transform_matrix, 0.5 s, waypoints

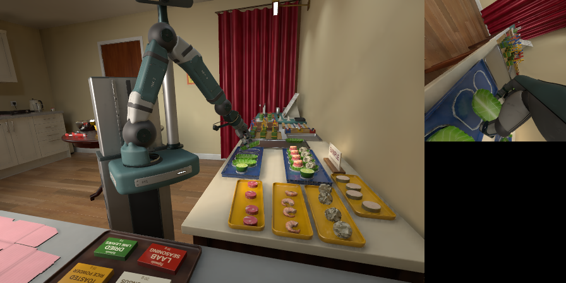R 87 506 61, 42 25 -87, -52 86 0, 34, tips 15 13 124, 15 81 126, 6 44 70. Base. Camera 812 -189 314, -81 54 -23, 56 83 -4
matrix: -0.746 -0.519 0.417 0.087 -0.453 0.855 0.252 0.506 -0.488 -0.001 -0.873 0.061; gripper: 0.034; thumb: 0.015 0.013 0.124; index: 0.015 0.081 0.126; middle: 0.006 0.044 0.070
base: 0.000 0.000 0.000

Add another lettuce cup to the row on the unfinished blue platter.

matrix: -0.628 -0.616 0.475 0.084 -0.492 0.788 0.371 0.495 -0.603 -0.001 -0.798 0.036; gripper: 0.019; thumb: 0.015 0.015 0.124; index: 0.015 0.079 0.126
